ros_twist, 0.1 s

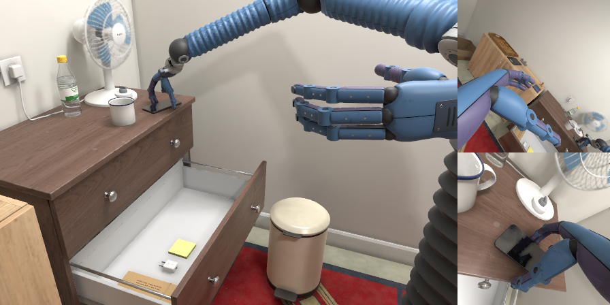R 614 -1016 817, -1 1 -100, 46 -89 -1, 95, tips 15 -13 141, 23 97 142, 6 97 142, -9 31 71. L 608 -8 1179, 12 -99 -10, -99 -13 10, 116, tips 15 27 139, 23 -111 142, 6 -111 142, -11 -111 137. Camera 920 356 1315, -35 -82 -46, -92 39 0

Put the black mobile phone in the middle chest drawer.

right_twist: {linear: {x: -0.047, y: 0.053, z: -0.026}, angular: {x: -0.46, y: -0.19, z: -0.01}}
right_gripper: {position: 0.094}
right_thumb: {thumb_x: 0.000, thumb_y: 0.000, thumb_z: 0.000}
right_index: {index_x: 0.000, index_y: -0.010, index_z: 0.000}
right_middle: {middle_x: 0.000, middle_y: 0.000, middle_z: 0.000}
right_ring: {ring_x: 0.000, ring_y: 0.000, ring_z: 0.000}
left_twist: {linear: {x: 0.000, y: -0.004, z: 0.000}, angular: {x: 0.00, y: 0.00, z: -0.01}}
left_gripper: {position: 0.116}
left_thumb: {thumb_x: 0.000, thumb_y: 0.000, thumb_z: 0.000}
left_index: {index_x: 0.000, index_y: 0.000, index_z: 0.000}
left_middle: {middle_x: 0.000, middle_y: 0.000, middle_z: 0.000}
left_ring: {ring_x: 0.000, ring_y: 0.000, ring_z: 0.000}
